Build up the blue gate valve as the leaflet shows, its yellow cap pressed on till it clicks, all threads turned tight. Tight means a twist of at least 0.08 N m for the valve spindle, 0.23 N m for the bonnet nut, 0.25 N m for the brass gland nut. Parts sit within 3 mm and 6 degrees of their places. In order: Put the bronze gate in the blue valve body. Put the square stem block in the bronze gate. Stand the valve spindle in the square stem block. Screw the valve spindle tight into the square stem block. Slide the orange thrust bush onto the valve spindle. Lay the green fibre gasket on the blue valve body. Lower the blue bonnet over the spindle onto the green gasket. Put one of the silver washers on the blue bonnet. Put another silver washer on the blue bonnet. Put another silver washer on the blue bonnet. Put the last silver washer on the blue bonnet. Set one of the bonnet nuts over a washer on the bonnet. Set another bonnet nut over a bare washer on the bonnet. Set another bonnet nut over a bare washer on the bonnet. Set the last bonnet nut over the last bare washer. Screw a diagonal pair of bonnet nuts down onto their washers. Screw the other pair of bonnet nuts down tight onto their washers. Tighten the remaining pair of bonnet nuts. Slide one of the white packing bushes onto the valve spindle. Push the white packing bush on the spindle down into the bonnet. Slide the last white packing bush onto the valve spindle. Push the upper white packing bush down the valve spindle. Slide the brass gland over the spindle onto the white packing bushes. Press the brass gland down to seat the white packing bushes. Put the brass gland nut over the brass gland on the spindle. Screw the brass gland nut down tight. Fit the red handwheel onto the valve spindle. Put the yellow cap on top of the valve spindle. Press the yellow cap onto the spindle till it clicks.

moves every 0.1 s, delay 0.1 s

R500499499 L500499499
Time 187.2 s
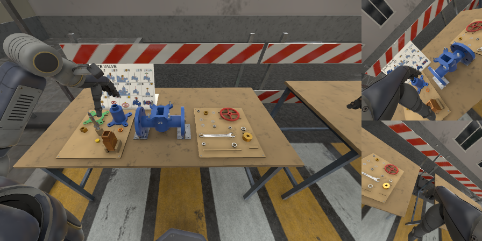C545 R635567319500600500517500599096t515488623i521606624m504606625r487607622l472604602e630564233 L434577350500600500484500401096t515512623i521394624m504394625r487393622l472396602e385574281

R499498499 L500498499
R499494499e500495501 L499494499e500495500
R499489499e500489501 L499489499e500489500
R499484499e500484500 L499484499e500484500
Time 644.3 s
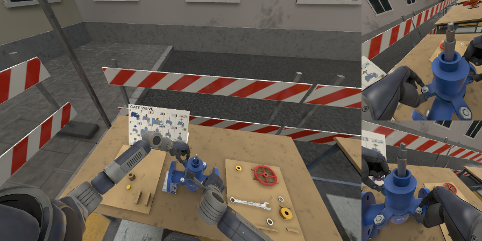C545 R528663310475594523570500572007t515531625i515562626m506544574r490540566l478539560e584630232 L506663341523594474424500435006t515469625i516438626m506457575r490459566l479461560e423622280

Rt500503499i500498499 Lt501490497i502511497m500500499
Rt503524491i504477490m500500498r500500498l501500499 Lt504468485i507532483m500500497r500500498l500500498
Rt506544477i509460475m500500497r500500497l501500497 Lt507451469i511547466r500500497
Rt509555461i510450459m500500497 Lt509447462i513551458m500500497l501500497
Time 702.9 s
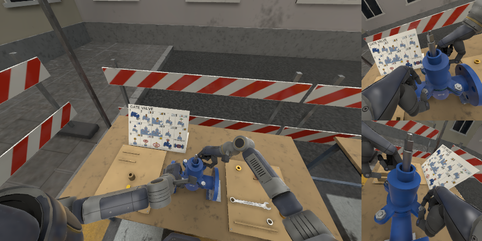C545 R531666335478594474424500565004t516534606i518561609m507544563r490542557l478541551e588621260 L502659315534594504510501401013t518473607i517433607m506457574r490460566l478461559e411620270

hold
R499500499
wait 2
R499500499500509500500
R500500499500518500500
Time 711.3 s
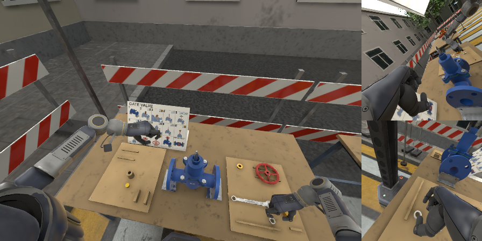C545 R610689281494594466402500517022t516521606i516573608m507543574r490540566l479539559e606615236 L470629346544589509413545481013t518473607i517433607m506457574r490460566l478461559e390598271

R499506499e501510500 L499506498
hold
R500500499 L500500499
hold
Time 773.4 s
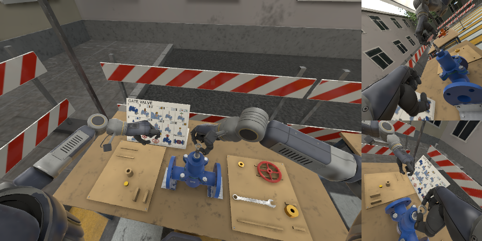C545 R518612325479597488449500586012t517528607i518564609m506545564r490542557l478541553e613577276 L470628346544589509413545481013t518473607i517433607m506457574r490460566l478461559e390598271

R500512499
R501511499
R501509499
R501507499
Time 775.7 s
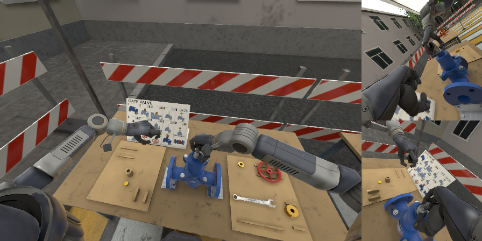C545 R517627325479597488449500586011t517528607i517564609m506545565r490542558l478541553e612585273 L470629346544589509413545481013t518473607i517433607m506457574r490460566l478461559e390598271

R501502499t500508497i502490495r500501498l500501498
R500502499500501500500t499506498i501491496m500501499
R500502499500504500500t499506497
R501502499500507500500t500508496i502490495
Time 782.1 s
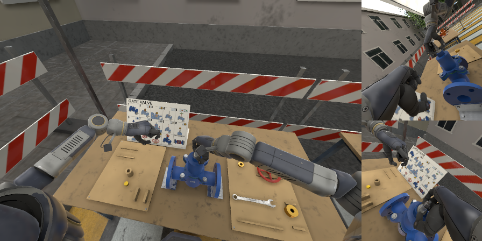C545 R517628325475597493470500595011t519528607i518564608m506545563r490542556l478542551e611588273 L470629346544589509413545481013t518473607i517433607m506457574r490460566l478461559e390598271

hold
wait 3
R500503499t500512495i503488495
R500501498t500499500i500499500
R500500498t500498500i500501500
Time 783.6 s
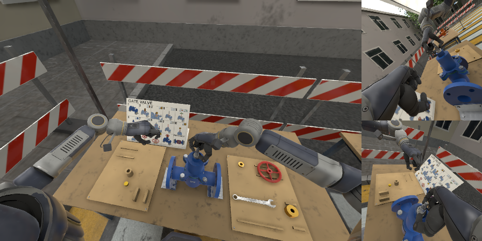C545 R517625325472594478439500579015t519526607i517568608m506544567r490542558l478540553e613584272 L470628346544589509413545481013t518473607i517433607m506457574r490460566l478461559e390598270

R500500498500500500500m500500506l501499504
Rr500499505l501499504
Rr500500502
Rm500500501r500500502l500500502
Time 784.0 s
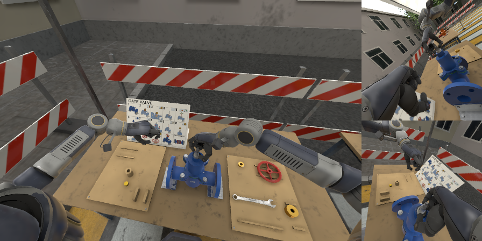C545 R517625324472593478438500579014t517526607i517568608m506544573r490540565l479539558e613584272 L470628346544589509413545481013t518473607i517433607m506457574r490460566l478461559e390598271

Rr500500501
Rt500502500i500497500m500500501
R500499498500498500500t500505498i501495498m499500500
R500499499500496500500t500501500i500498500
R500501499t500505498i501494498m500500499r500500499l501500499
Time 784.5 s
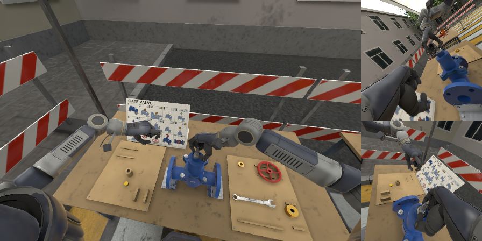C545 R517625324472593478437500577010t517529606i518565607m506544574r490540566l478539560e613584272 L470628346544589509413545481013t518473607i517433607m506457574r490460566l478461559e390598271

R500502499t501513495i502487494m501500497r500500497l501500497
R501502499t502521490i504481489
R501502499t500498502i499504502m500500502r500500501l500500501
R501504499500501500500t500497502i499504502l500500502
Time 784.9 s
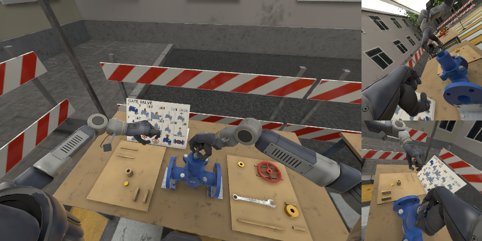C545 R517625324473593477436500577004t517533605i518560606m507544571r490540564l479539557e613584272 L470628346544589509413545481013t518473607i517433607m506457574r490460566l478461559e390598271

R500505499500503500500t500496502i499505502
R500504499500505500500t500496502i499504502m500500502l500500501
R500505498500507500500m500500501
R500506498500508499500i499504502
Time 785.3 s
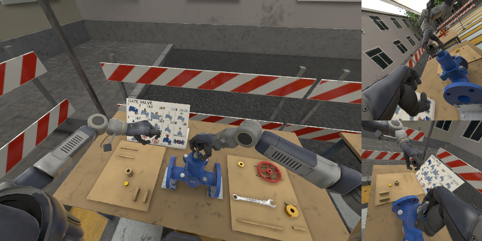C545 R517626325471593479440499580007t518531605i518563607m506543575r490540566l479539559e613585272 L470629346544589509413545481013t518473607i517433607m506457574r490460566l478461559e390598271

R500508498499508499500m500500499
R501509498499509499500t499496502e501502498
R501510498499509500500t499496503i499504503e500502498
R501510499499506500500t500499502i500501502
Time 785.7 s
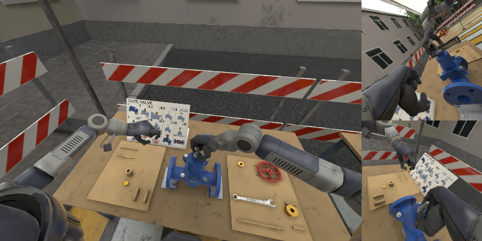C545 R517626325468593483451499587008t517530605i518564606m506544574r490540566l479539560e614585271 L470629346544589509413545481013t518473607i517433607m506457574r490460566l478461559e390598271

Rt500505500i500496500m500500498r500500498l500500498
R501509498t500510497i501492497m500500497r500500497
Rt501512496i502490496m500500497l501500497
Rt501508498i501494498m500500497r500500497
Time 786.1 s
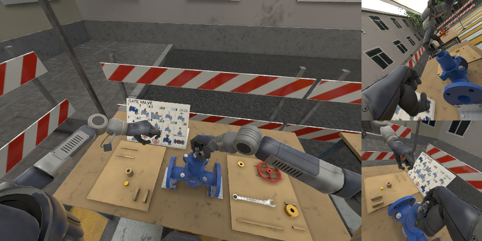C545 R517627325468593484454499589005t518532604i519560605m506544572r490540564l478539558e614585271 L470629346544589509413545481013t518473607i517433607m506457574r490460566l478461559e390598271

Rt500505500i500497500m500500497r500500497l501501497
Rt499500502i499501502m500500497
Rt499499502i499502503m500500497r500500497l500500498
Ri499501502r500501499l500501499
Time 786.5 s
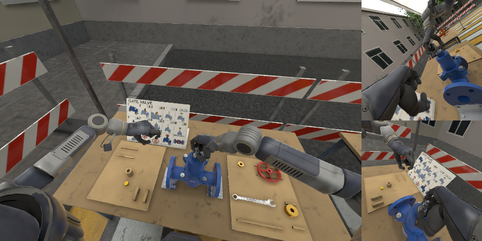C545 R517627325468593484454499589004t518533604i519561605m506544568r490540560l479540554e614585271 L470628346544589509413545481013t518473607i517433607m506457574r490460566l478461559e390598272

R501504499499500499500t500499501i500500501m500500501l500501500
R501500499499499499500t500499500i500501500r500500501l500500501
R500497499499496500500t500498500i500502500
R500493499500492500500t500497501i500504500
R501489499501489500500t500496501i500504500
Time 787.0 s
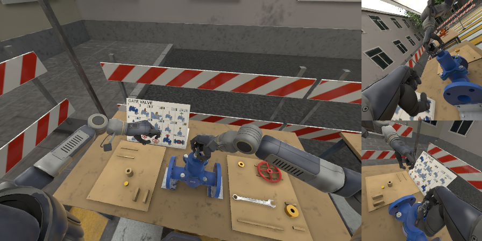C545 R517626324469593482451500587006t518532604i519562605m506544568r490541560l479540555e614584270 L470629346544589509413545481013t518473607i517433607m506457574r490460566l478461559e390598271

R502488499500488500500t499493501i499505501m500500502r500500502l500500502
R501487500500490500500i499505502m500500504r500500503l501499502
R500487500500494500500t499496501i499504502m500500504r500501503l500499504e500491505
R500491499500497500500m500500503r500500502l500499502
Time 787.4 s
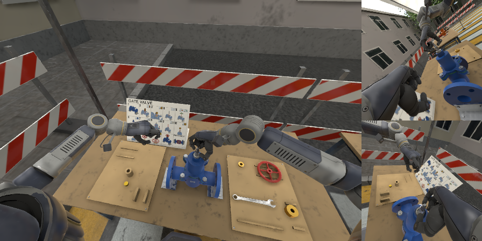C545 R517621325472594478438500578016t518525605i518568606m506544571r490540562l479540556e613582273 L470628346544589509413545481013t518473607i517433607m506457574r490460566l478461559e390598271

Ri499501501m500500502r500500502l500500502
hold
Rr500500502
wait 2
Rt500500501i500501501
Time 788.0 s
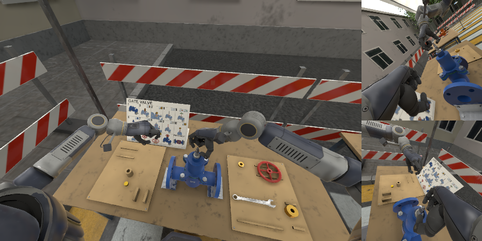C545 R517619325473594477436500577018t517523606i517570608m506544574r491540566l479539559e613580273 L470628346544589509413545481013t518473607i517433607m506457574r490460566l478461559e390598270

Rt500496507i500506509m499500508
Rt501485515i501519516m498510530
Rt500473516i505529515m499538547
Rt500470509i507527506m500559539
Rt498481502m500547520
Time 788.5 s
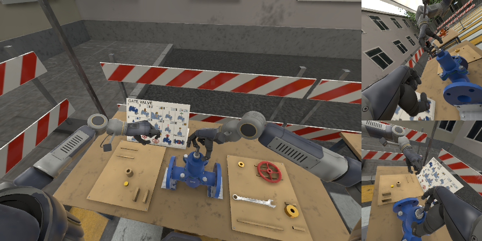C545 R517619325473594477436500577063t518503623i519597626m504564616r491540566l479539559e613580273 L470629346544589509413545481013t518473607i517433607m506457574r490460566l478461559e390598270

Rt498491499m502529503
Rt498496499
hold
hold
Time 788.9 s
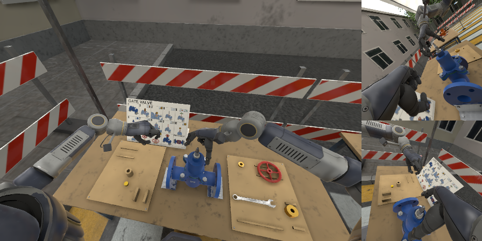C545 R517619325473594477436500577096t515488623i523603625m506605625r491540566l479539559e613580273 L470629346544589509413545481013t518473607i517433607m506457574r490460566l478461559e390598270

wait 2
Rt500512501i500494500m500493500
Rt500517501i500489500m500487500
Rt500516501i500489500m500488500
Rt500513500i501490499m500488500
Rt500513500i501488500m500488500
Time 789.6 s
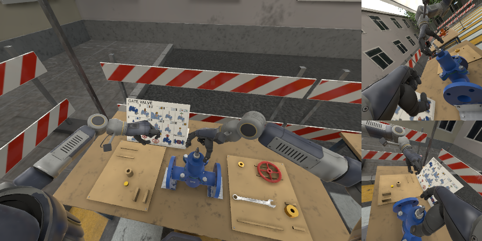C545 R517619325473594477436500577076t515503624i523593625m506595625r491540566l479539559e613580273 L470629346544589509413545481013t518473607i517433607m506457574r490460566l478461559e390598270

Rt500512500i500488500m500488500
Rt500511500i500487500m500488500
Rt500509500i500488500m500488500
Rt500509500i500488500m500488500
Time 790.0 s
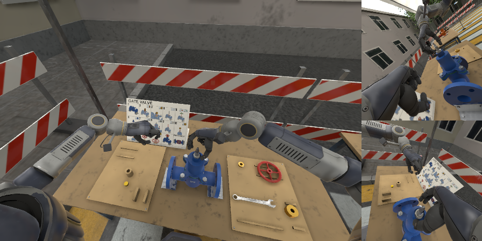C545 R517619325473594477436500577047t515517624i524578625m506580625r491540566l479539559e613580273 L470629346544589509413545481013t518473607i517433607m506457574r490460566l478461559e390598270

Rt500501500i500499500m500499500
Rt501519495i499491498m500491497r499500498l500500499
Rt500503500i500497500m500496500r499500500l500500501
Rl500500501
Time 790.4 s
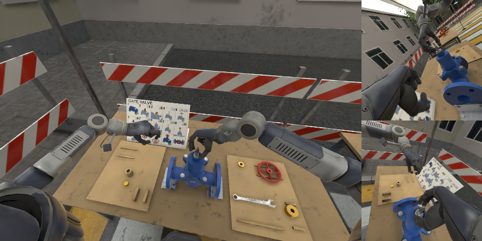C545 R517619325473594477436500577028t515526624i524569625m506571625r490540566l479539559e613580273 L470629346544589509413545481013t518473607i517433607m506457574r490460566l478461559e390598271

Rt500504499i500498499m500498499r501500500l501500500
R500499499501500499500t503528489i498485495m499487494r500500497l501500497
R500499498504500495500t500498501i500501501m500500501r500499500l501500500
R499499498508500491500t499492502r500500501l500500501
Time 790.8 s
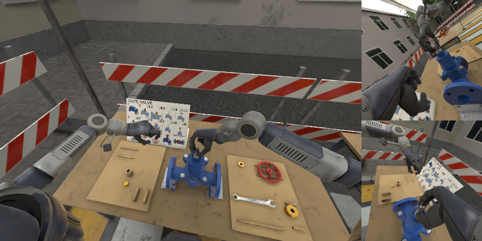C545 R517619325474594477436500577011t516535622i523561623m506562622r490540565l479539559e613579274 L470629346544589509413545481013t518473607i517433607m506457574r490460566l478461559e390598271

R498500498511500487500t499489503i501509503m500505503
R498501497512500486500t499494501i500503500
R499500497511500488500t500499501
R500500497508500491500t500501500
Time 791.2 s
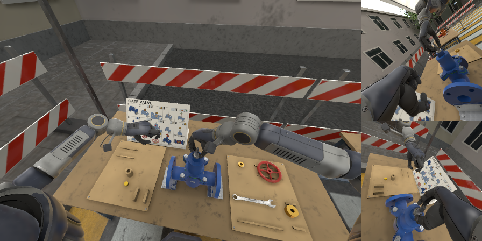C545 R518619325491599492436500577025t515526625i524567626m506567626r490540566l479539560e612572278 L470629346544589509413545481013t518473607i517433607m506457574r490460566l478461559e390598270

R500500498504500495500
R500500499502500498500
hold
hold
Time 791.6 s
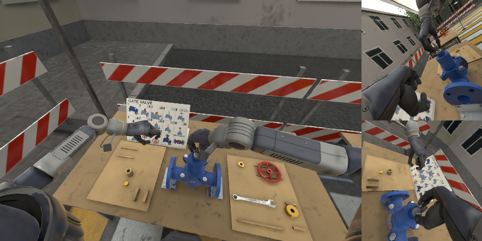C545 R518620325500600500436500577024t515527625i523566625m506567626r490540566l479539560e610569281 L470629346544589509413545481013t518473607i517433607m506457574r490460566l478461559e390598271

R501500498
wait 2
R501500499t500503500i500498501m500497500
R502500500t500505500i500496501m500495500
R502501499i500495500
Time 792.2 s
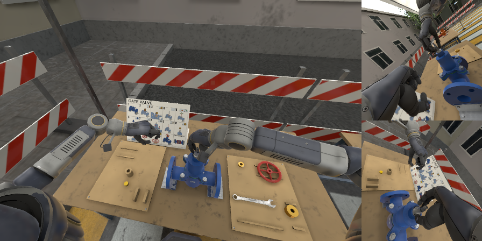C545 R518620325500600500436500577022t515529625i523566626m506565626r490540566l479539560e610570280 L470629346544589509413545481013t518473607i517433607m506457574r490460566l478461559e390598271

R501501499t501512497i499493498m500494498r500500499l500500499
Rt500501500i500498500m500499500r499500500l501500500
R500500499l500500501
R500501499t500497501i501500500l500500501
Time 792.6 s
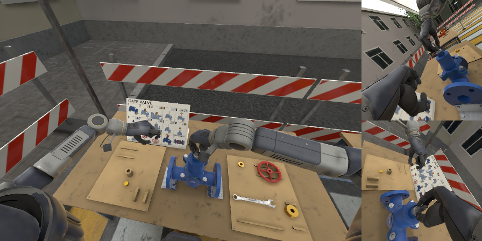C545 R518620325500600500436500577012t515534624i523561626m506561625r490540566l479539559e610570280 L470629346544589509413545481013t518473607i517433607m506457574r490460566l478461559e390598271

hold
Rr501500500
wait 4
R501501499
R501502499
